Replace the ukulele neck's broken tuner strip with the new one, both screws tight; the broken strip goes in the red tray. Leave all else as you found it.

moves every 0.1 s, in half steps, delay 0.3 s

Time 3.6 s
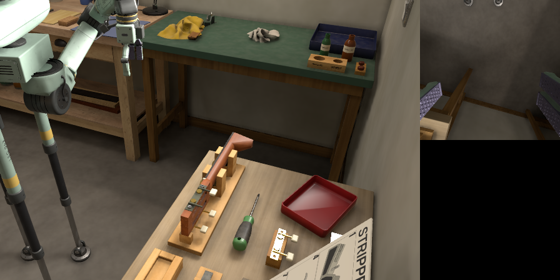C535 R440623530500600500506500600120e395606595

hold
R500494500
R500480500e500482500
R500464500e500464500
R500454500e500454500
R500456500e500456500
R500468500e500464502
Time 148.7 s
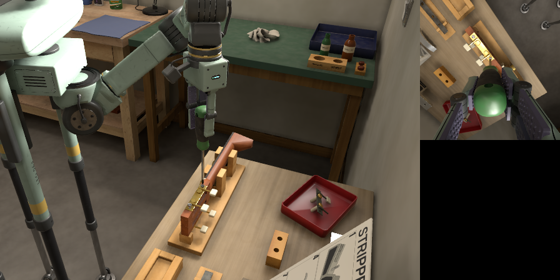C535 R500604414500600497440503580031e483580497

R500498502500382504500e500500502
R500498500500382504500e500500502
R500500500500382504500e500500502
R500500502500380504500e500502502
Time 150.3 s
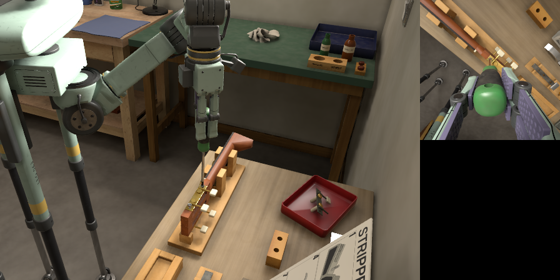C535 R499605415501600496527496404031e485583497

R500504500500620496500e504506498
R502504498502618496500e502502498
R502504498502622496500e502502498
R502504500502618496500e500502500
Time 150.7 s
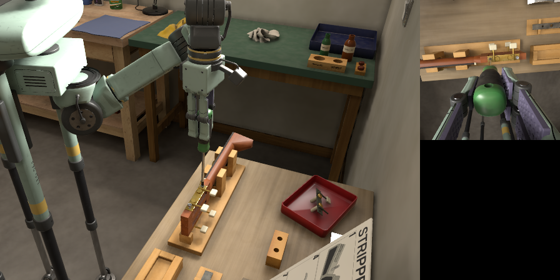C535 R500605415501600496446497416031e489589495

R502504500500620496500e500502500
R502504500500618496500e500500500
R502504498502618496500e500500500
R500504498500622496500e500500502
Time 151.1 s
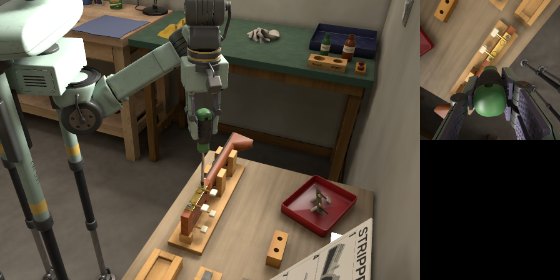C535 R499605414501600496401500486031e490590494

R500504498500622496500e502502500
R500504500500620496500e502504500
R500504500500620496500e502504500
R500504500500620496500e500502502
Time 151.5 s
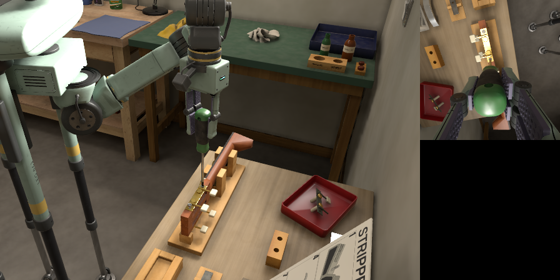C535 R499605414500600496425503566031e490589494

R500504500500620496500e500500502
R500504500500622496500e500502502
R500504500500620496500e502502502
R502504500500618496500e502502502
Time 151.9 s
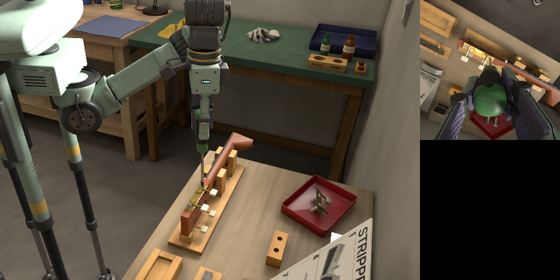C535 R499605414500600496500504600031e490590494

R502504500500610496500e500502502
R500504498500570498500
R500504498500528500500
R502504498498508500500
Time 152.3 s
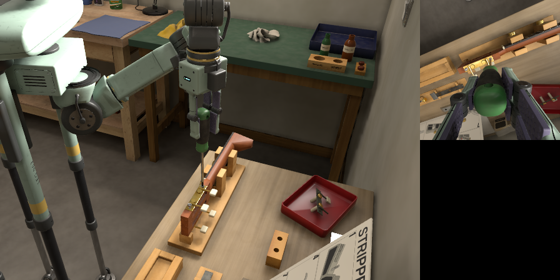C535 R499605414500600497577502564031e490590494

hold
hold
R500494498e494488503
R500488498500492500500e488478505
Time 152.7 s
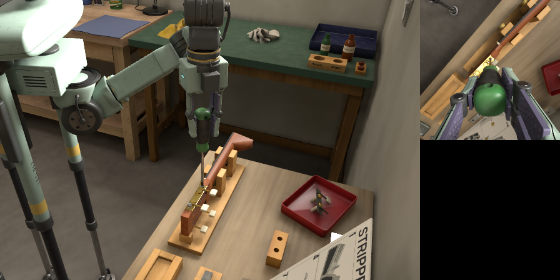C535 R499605414500600497593501537031e490590494

R500488500500456502500e479468510
R500494500500416502500
R502498500498396502500
R500498500498392504500e477472512
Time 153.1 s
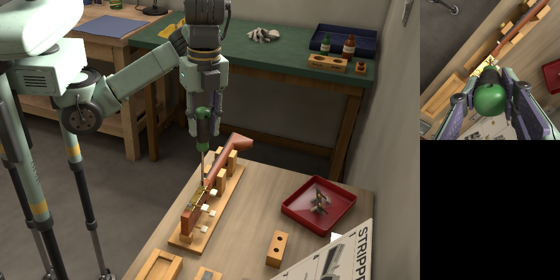C535 R499604414500600497592501539031e489588494

R500498500500392504500e490488505
R502500500500392504500e498498500
R502500500500390504500e500502500
R502500500500392504500e500502500
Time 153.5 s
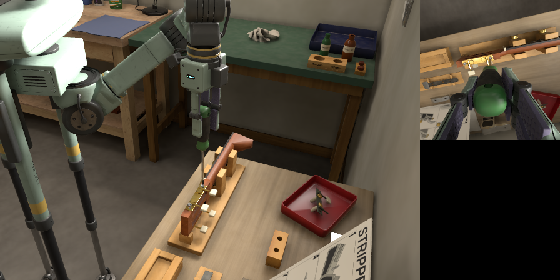C535 R499604414501600496547503588031e483581497

R500500500500392504500e500500500
R500500500500392504500e500500500
R502500502500390504500e500500502
R502500502500390504500e500500500
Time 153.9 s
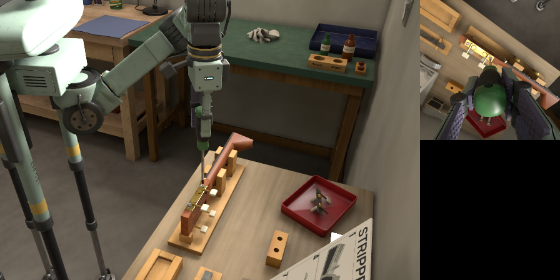C535 R500604414501600497470504595031e483581497

R500500500500392504500e500500502
R500498500500392504500e500500500
R500498502500394504500e500502502
R500500502500398502500e502504502
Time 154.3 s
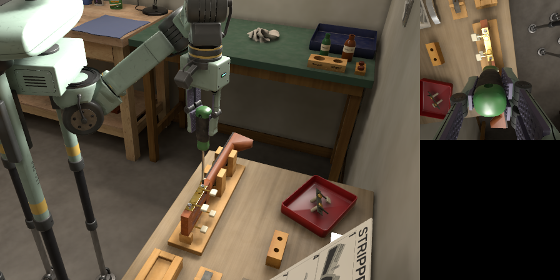C535 R500604414500600497411502546031e483581497

R500508502500436502500e508510503
R500516500500482500500e516520501
R500514498500532498500
R500504498500568498500
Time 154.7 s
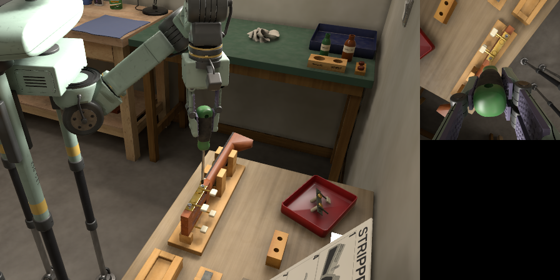C535 R500604415500600497405499470031e483581497

R502504498500586498500
R502504498500592498500
R500504498500592498500e513520491
R500504498500590496500e502504500
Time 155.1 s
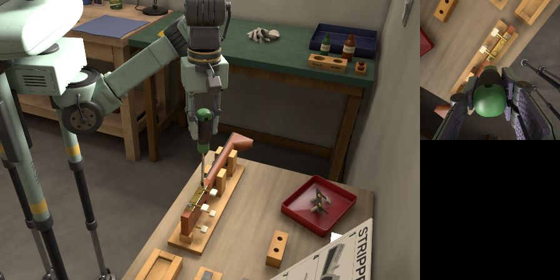C535 R500606415501600497401500483031e487586496

R500504500500578498500e498500504
R502504500500566498500e500502502
R502504500500560498500e500500500
R500504498500558498500e500500500
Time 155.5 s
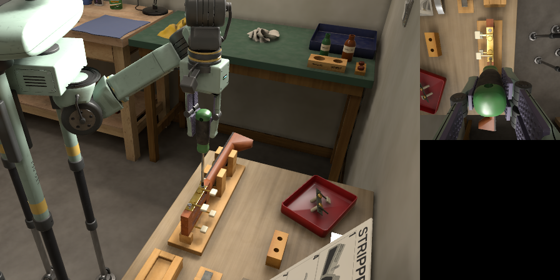C535 R500606414501600497411502546031e490590494

R500504498500558498500e500500500
R500504498500560498500e502502500
R500504500500560498500e502502502
R500504500500560498500e500502502
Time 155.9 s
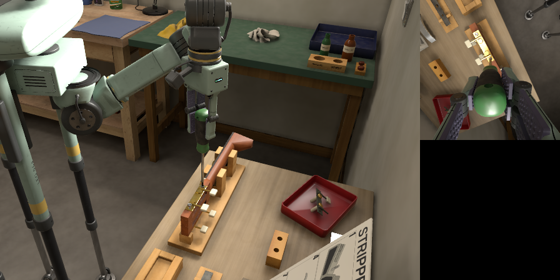C535 R500606414500600496440503580031e490590494

R500504500500560498500e500502500
R502504500500556498500e500500500
R502504500500538498500
hold
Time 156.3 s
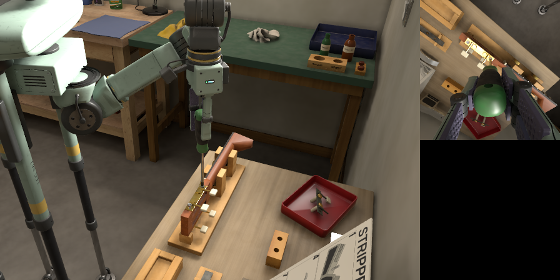C535 R499606414501600496477504597031e490590494

hold
R500502498500496500500
R500498498500488500500
R500488500500490500500
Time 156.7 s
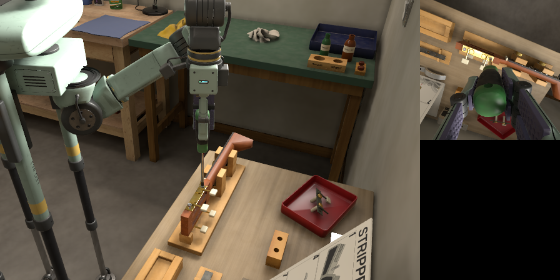C535 R499606414501600496501504600031e490590494

R500480500500488500500
R495482492500456502500
R491490483500416504500e470454499
R492494481500396504500e472458498
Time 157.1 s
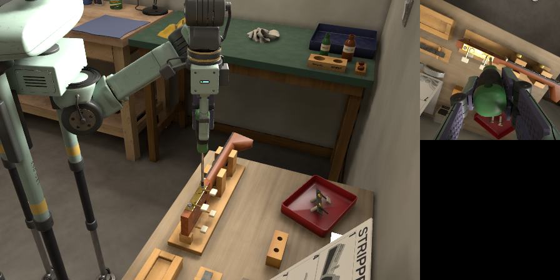C535 R500605414501600497496503600031e489588494

R492496481500390502500e487480491
R490496481498394502500e501496484
R492496479498392504500e504500482
R492496481498392504500e504500482
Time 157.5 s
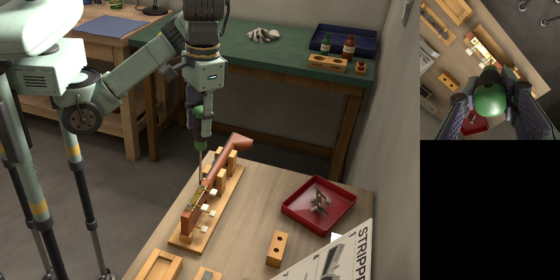C535 R498602411500600497447503585031e484581493

R490498481500390504500e504502480
R491498483500390504500e504500480
R491496483500392504500e504500482
R491496483500392504500e504500482
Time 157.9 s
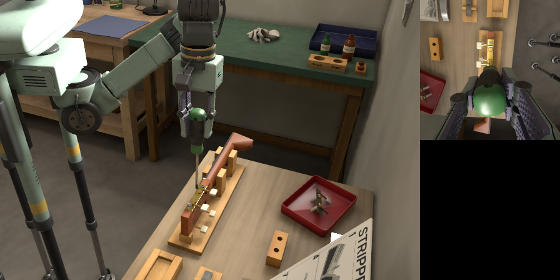C535 R496601407500600496403501523031e485581490

R491498483500392504500e504502482
R491498483500394504500e501502484
R491498483498392504500e501500484
R490496481498392504500e501500484
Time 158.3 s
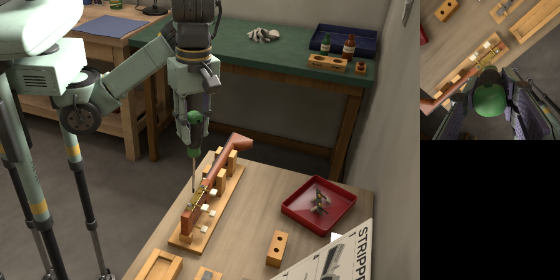C535 R494601404500600497416499446031e485580486

R491498483500390504500e502500482
R491498483500392504500e502500482
R491498483500398504500e501500484
R495498490500438502500e501500490
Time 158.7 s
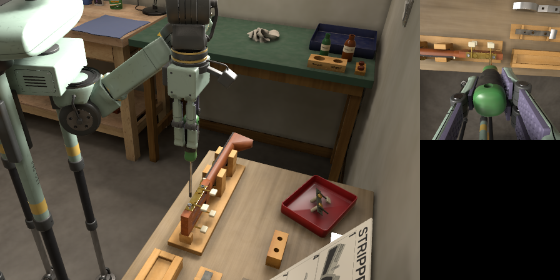C535 R493600400500600496479496402031e486581482

R498498498500476500500e500500496
R500500500500496500500
hold
R502500500500496500500
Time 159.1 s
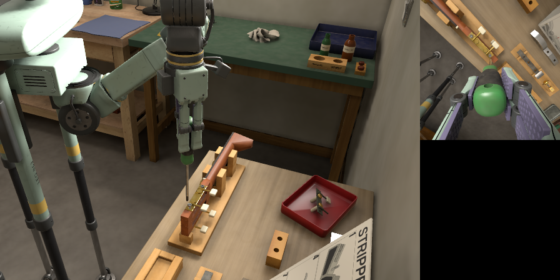C535 R491600397500600496543497410031e486581479

R506506503500474500500
R507512507500456502500e501502512
R506516505500466502500
R504516502
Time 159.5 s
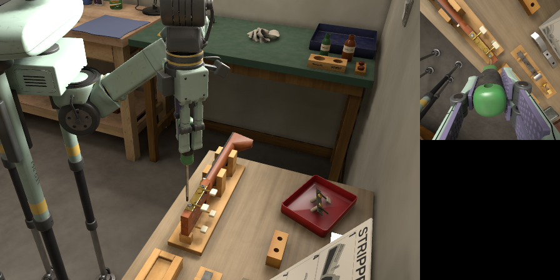C535 R491600397500600496546497411031e486581479

R500512500
R500510500500508500500
R500506500500548498500
R502506500500592496500
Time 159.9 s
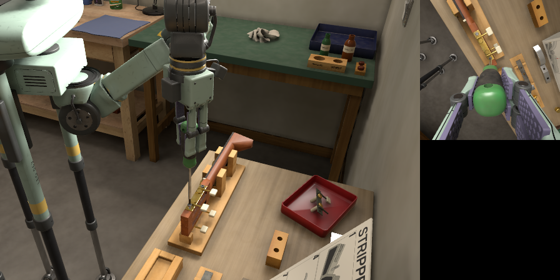C535 R492603398500600496564497423031e486581481

R502504500500614496500
R502504500500618496500e517528487
R502504500500618496500e508514495
R502504498500620496500e502506498
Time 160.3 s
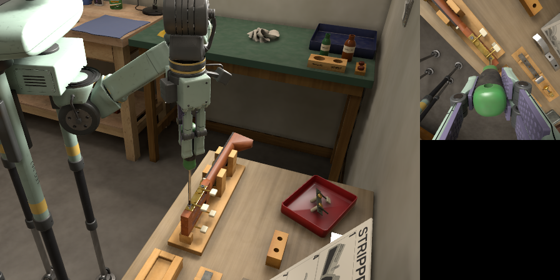C535 R492604398501600497536497407031e489585480

R502504498500620496500e500502500
R502504498500620496500e500500500
R502504498500620496500e502500500
R500504498500618496500e502502498
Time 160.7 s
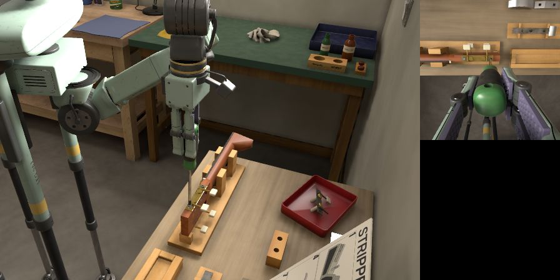C535 R493604398501600496453497412031e491588478

R500504498500620496500e500502498
R500504498500620496500e500502500
R500504498500616496500e502502500
R500504498500616496500e502502498
